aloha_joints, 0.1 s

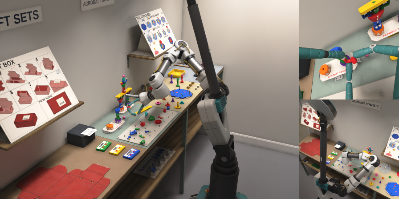R joints 144 29 -112 128 -128 78 77, 665 -43 91, 85 1 -53, -45 -50 -74, 20, tips 0 -17 166, 14 8 167, -14 8 167. Torso joints 128. Camera -228 1682 1002, 35 -84 -40, -92 -39 0
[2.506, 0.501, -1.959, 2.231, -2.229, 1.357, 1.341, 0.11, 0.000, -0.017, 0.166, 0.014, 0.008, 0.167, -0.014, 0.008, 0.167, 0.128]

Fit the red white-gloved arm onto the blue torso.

[2.456, 0.331, -1.990, 2.208, -2.475, 1.498, 1.460, 0.03, 0.000, -0.015, 0.166, 0.012, 0.007, 0.166, -0.010, 0.006, 0.166, 0.129]
